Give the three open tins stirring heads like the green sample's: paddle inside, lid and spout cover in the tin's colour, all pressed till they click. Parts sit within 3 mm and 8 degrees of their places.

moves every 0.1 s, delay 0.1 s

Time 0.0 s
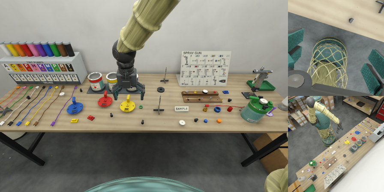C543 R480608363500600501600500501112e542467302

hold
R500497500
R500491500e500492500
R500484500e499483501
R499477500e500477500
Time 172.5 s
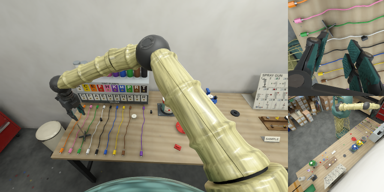C543 R395653370500600500553500585040e504549352

R491500493
hold
hold
hold
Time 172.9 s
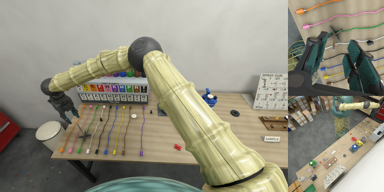C543 R390653366500600500553500585040e500549350

R502512499500501500500
R504523498
R503528498e499516503
R502527499
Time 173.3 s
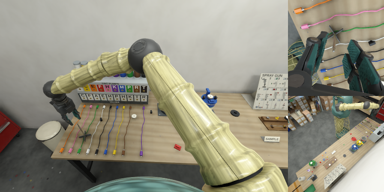C543 R391658366500600500554500584040e499551350

R501522499
R500515500
R500508500
hold
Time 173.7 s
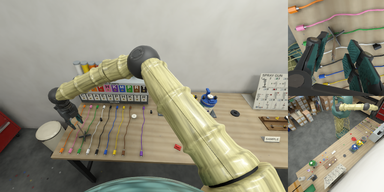C543 R391668366500600500554500584040e498557351

hold
R500500499500500500460
hold
hold
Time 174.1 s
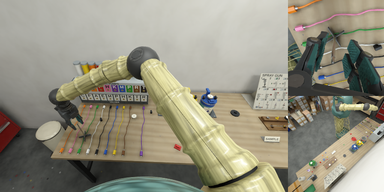C543 R391669365500600500554500584026e498557351

hold
hold
hold
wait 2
R500486500
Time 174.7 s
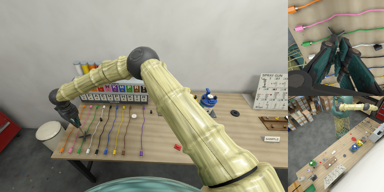C543 R391669365500600500554500584007e498557351

R502471501e509482500
R509455504500501500500e517474502
R517448507500502500500e525468503
R527447512500503500500e533465504
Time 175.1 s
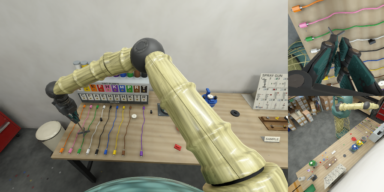C543 R394655367500600500555500584007e502550351

R537453515499503500500e541467505
R546460519499503500500e548471506
R552468521499504500500e550476506
R555475523500504499500e552480505
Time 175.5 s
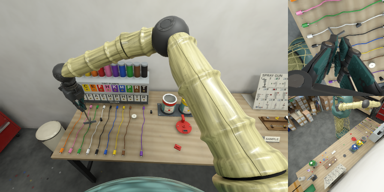C543 R413634374499600500559500581007e524533354

R557480524500504499500e552484504
R558485524499503499500e552487502
R560489525499503500500e553489500
R560492525500504500500e552492499
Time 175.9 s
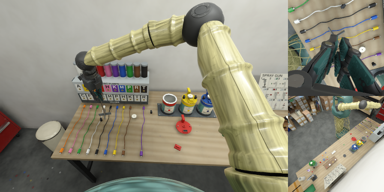C543 R435628383500600500562500578007e541528355

R560493525500504499500e550495498
R559496524500504499500e548497497
R558498524500504499500e547499495
R559499524500504500500e546500494
